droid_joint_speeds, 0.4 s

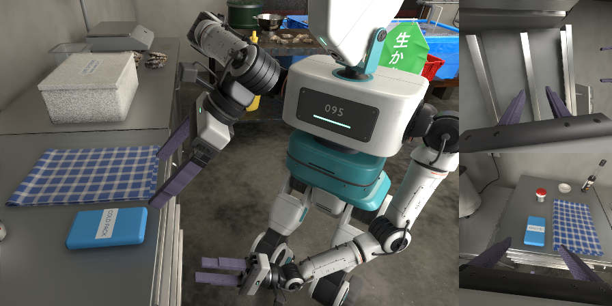R joints 127 11 -108 76 87 -99 100, 586 -152 425, 46 -45 -77, -71 -71 0, 128. L joints 12 -1 -42 61 -2 36 100, 524 -121 84, 68 -68 28, -20 20 96, 54. Torso joints 222. Camera 847 216 780, -64 -51 -57, -63 78 2

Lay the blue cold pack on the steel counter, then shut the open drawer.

done
